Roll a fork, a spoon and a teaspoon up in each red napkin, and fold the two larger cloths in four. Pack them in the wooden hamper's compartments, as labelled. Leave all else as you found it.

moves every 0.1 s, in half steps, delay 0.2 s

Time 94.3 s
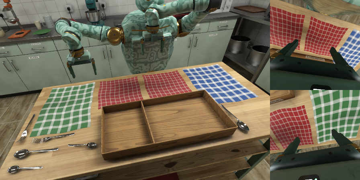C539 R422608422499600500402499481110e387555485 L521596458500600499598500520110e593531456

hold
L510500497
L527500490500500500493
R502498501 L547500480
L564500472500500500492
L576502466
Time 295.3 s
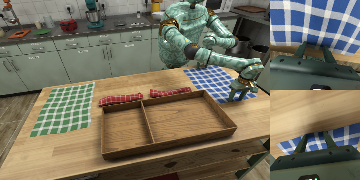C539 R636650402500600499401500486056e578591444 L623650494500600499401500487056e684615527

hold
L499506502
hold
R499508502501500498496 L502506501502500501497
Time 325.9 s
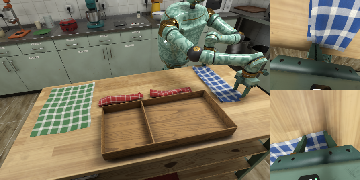C539 R650650416500600499516499401058e585597448 L629650500501600499401501487002e694608529

hold
hold
hold
R499508502500500500492
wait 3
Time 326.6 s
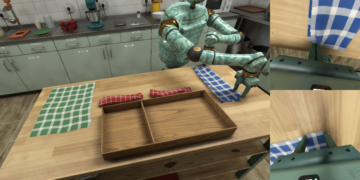C539 R650650416500600499516499401050e585597448 L629650500501600499401501487002e694608529

R499508502501500498496
hold
R498508503500500500493
R498508506
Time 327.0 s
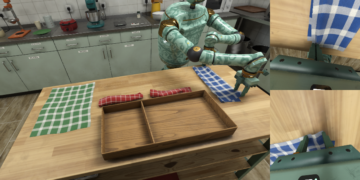C539 R650650416501600500516500401047e584597448 L629650500501600499401500487002e694608529

R498508506500500500495
hold
R498508503500500500495
R498508506
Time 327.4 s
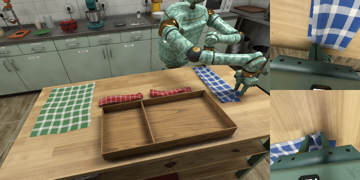C539 R649650417501600499517499401035e583597447 L629650500501600499401500487002e694608529

R499508504502500501494
R499508504
R498508503500500500494
R496508505
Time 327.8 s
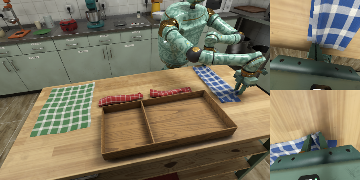C539 R649650418500600500517500401025e583597447 L629650500501600499401501487002e694608529

R496508505500500500495
hold
R498508503500500500495
R498508506
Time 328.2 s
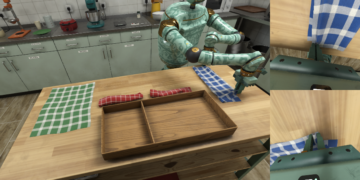C539 R649650419501600499517499401014e582598447 L629650500501600499401501487002e694608529

R498508506502500501494
R498508506502500501494
R499508504500500500495
R498508506500500500495
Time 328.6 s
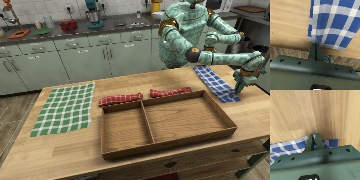C539 R649650419500600500517500401010e582598447 L629650500501600499401501487002e694608529

R498510506502502501495
R498510506
hold
hold
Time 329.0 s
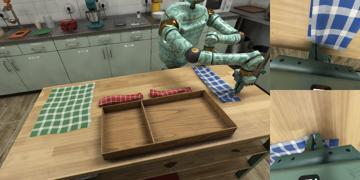C539 R649650420500600499516499401009e581598447 L629650500501600499401501487002e694608529

hold
R496500502 L499500502
R492492501 L497496500
R490478497 L496488499
R487464498 L496480499
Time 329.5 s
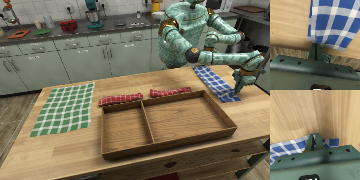C539 R648650420500600500516500401009e581598446 L629650500500600500401500487002e694608529

R482458497 L496476499502500501500
R477460494 L491476499
R473462493 L490478497
R470462493503502500500 L491478496500502500500
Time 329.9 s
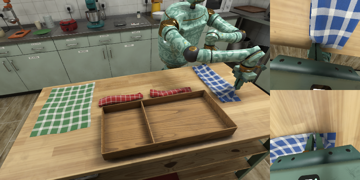C539 R645642419500600500516500401009e578595445 L628645499500600500401500487002e694604528

R467464494 L491478496
R464466491500504500500 L489480495500504500500
R461468492 L485480494
R459470492500504500500 L482480494500504500500
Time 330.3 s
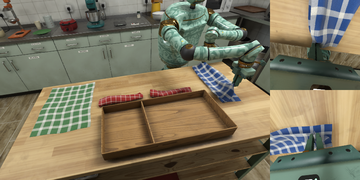C539 R638634418501600501515501401009e572591442 L626641498500600501401500489002e692600525

R459472492 L482482494
R459476492502502501500 L482482494500502500500
R459480492502502501500 L480484493500502500500
R456482493 L480486493500504500500e481496489
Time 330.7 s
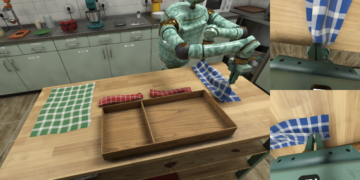C539 R629628415501600500512500401009e563587440 L622637497500600501400500491002e689596522

R456484493 L480486493
R456486493 L480486493
R454486492 L480488493
R453488493 L479490492
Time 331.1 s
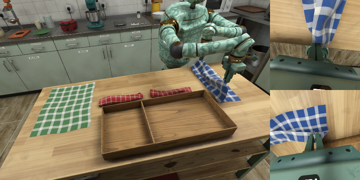C539 R620624414501600501511501401009e555585439 L618633495500600501400500493002e685594519

R455490494 L480492493
R461492496 L482492494
R471494496 L485494497
R478496496 L490496497
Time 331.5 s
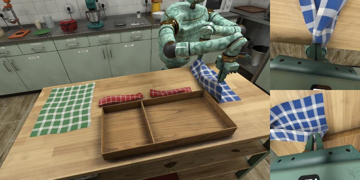C539 R610622412501600501511501401009e546583439 L613631493500600501400500493002e681591517

R488498499 L494498498
hold
hold
hold
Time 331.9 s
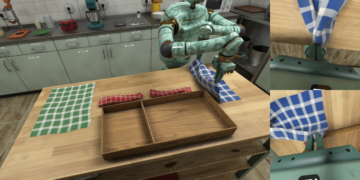C539 R606622411501600501511501401009e541583439 L611631492500600501400500493002e679590516

hold
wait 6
R504500501 L504498501
R513500502 L509498501
R522498501 L512500504
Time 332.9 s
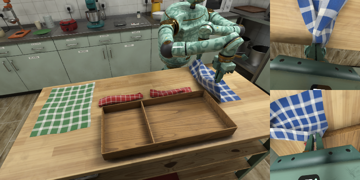C539 R606622411500600501511501401009e541583439 L611631493500600501400500493002e679590516

R527498500497502500500 L516502504
R533498502 L518502503498498499500
R535500503 L519502504
R535500503 L519502504
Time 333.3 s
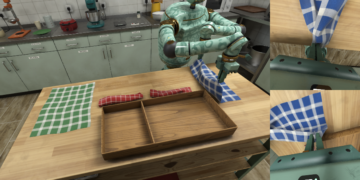C539 R612622411500600500511500401009e546583439 L615631493500600501400500493002e681591517

R533500502 L519502504
R533500502 L519504504
R532504503 L519506504500502500500
R532510503 L518508503
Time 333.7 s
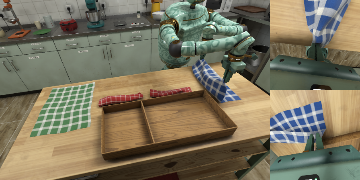C539 R619622412500600500511500401009e553583439 L619632493500600500400500492002e685591518

R530514502500502500500 L518510503e513520512
R528520503 L518512503
R528524503 L518512503498502499500
R528524503498502499500 L515512503
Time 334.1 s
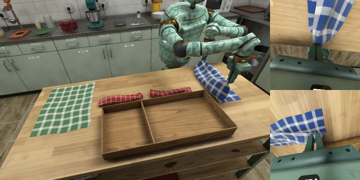C539 R626625412500600500510500400009e560583439 L623634494500600500400500493002e688594521

R526524504 L513512502
R524526505 L513514502
R523526502 L512516504
R523526502 L510518503
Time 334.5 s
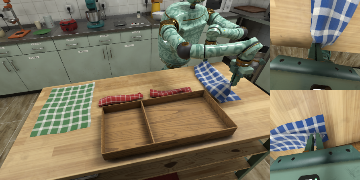C539 R632631413500600500509500400009e566587440 L627637494500600500400500494002e691597523

R522528504 L509518501
R519528504 L504518501
R515528503 L500518503
R510530503 L499518502
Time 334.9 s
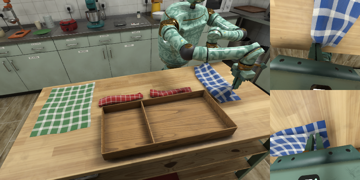C539 R637637413500600500509500400009e571590442 L629641495500600500400500494002e692601525

R509532501 L497518500
R506530502 L496518499
R504528501 L494516501499500502500
R503522500 L494512501
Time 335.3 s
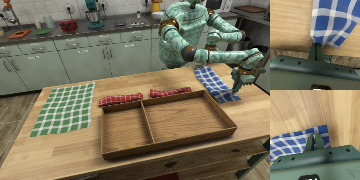C539 R640644413500600500509500400009e574594443 L629645495501600500400501494002e692604527

R502514501 L496508499
R499506502
R499502502
hold
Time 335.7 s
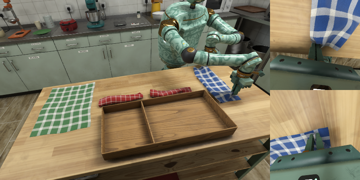C539 R640648413500600500509499400009e574596444 L628648494500600499400500494002e691607527

hold
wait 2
R500498503 L498500503
R499498509 L498500513
R497498518 L498500523
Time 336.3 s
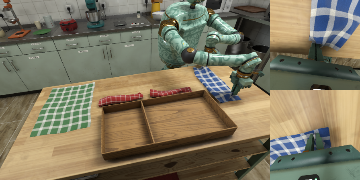C539 R640649413500600499509499400009e574596444 L628648495500600499400500494002e691607527

R497498518502502501500 L498500523503500500500
R498498513 L498500520e503504502
R500500507 L498500516
R499500504 L499500512
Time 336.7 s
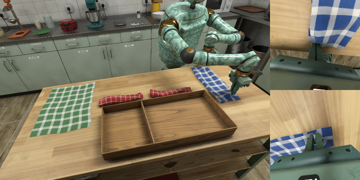C539 R640648416500600500508500400009e573597444 L627648499500600500400500494002e692607528

R499500502 L500502507
R499502502 L499506504500502500500
hold
hold
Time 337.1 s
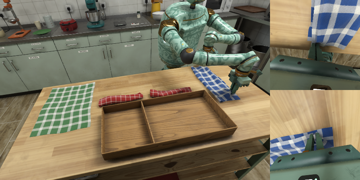C539 R640649417500600500508500400009e573597443 L627649501500600500400500494002e693608528

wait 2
R500500500 L500500503
R500502500
R499502502 L499502502
R498500499500500500510 L500502500500500500510
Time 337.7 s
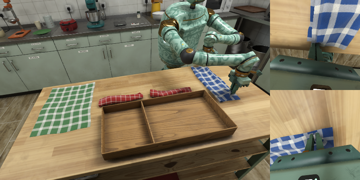C539 R640649417500600500508500400009e573597443 L627649501500600500400500495002e693608529

R501500496500500500507 L502500501500500500506
R502500494500500500504 L503498502
R502498494 L504498501500500500505
R501496496498500499507 L504498501500500500510
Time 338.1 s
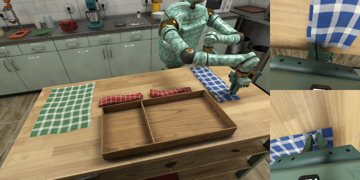C539 R640650416500600500508500400017e573597444 L627650501500600500400500495006e693609529

R501498496 L504498501
R500498493500500500507 L503500502500500500505
R500498493 L505500504
R502498494500500500507 L505500504500500500504
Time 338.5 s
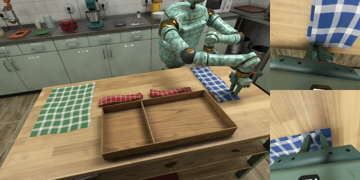C539 R640650415500600500508500400037e574597444 L628649501500600500400500495021e694609529

R502498494 L504502501
R501498496500500500507 L504502501500500500505
R501500496 L504502501
R502500494500500500507 L503502502500500500504
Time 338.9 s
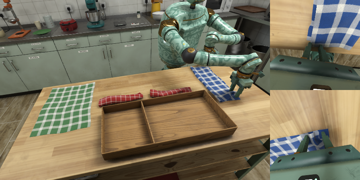C539 R641649413500600500508500400051e575597444 L630650501500600501400500495030e694609530

R502498494 L503502502
R501498496 L503502502
R500496497
L502500501
